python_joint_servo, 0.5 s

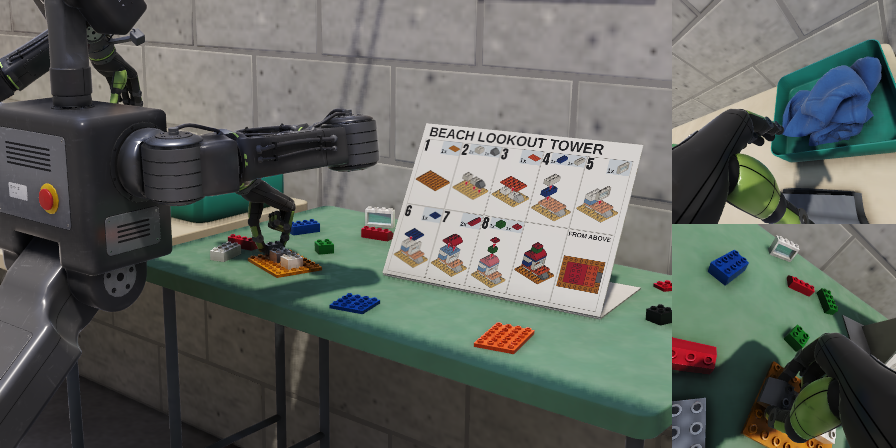R joints 92 20 -99 117 55 -100 118, 431 -42 32, 0 -1 -100, 94 -35 0, 15, tips 16 26 124, 16 67 125, 6 45 62, -10 43 56, -22 42 51. L joints 97 75 -63 108 71 -99 49, 451 414 249, 0 0 -100, -92 -39 0, 96, tips 15 12 123, 21 -106 124, 4 -106 125, -13 -107 122, -28 -104 102. Torso joints 288. Base. Camera -941 -1349 564, 74 62 -25, 64 -77 -1
right.servo_j([1.602, 0.348, -1.734, 2.049, 0.960, -1.738, 2.055])
right.gripper.move(0.015)
right.move_thumb(0.016, 0.026, 0.124)
right.move_index(0.016, 0.067, 0.125)
right.move_middle(0.006, 0.045, 0.062)
right.move_ring(-0.010, 0.043, 0.056)
right.move_little(-0.022, 0.042, 0.051)
left.servo_j([1.701, 1.303, -1.102, 1.883, 1.248, -1.735, 0.851])
left.gripper.move(0.096)
left.move_thumb(0.015, 0.012, 0.123)
left.move_index(0.021, -0.106, 0.124)
left.move_middle(0.004, -0.106, 0.125)
left.move_ring(-0.013, -0.107, 0.122)
left.move_little(-0.028, -0.104, 0.102)
torso.move(0.288)
base.move(0.000, 0.000, 0.000)

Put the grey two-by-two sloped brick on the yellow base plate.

right.servo_j([1.599, 0.355, -1.744, 2.057, 0.945, -1.734, 2.050])
right.gripper.move(0.000)
right.move_thumb(0.016, 0.041, 0.120)
right.move_index(0.018, 0.052, 0.121)
right.move_middle(0.006, 0.045, 0.063)
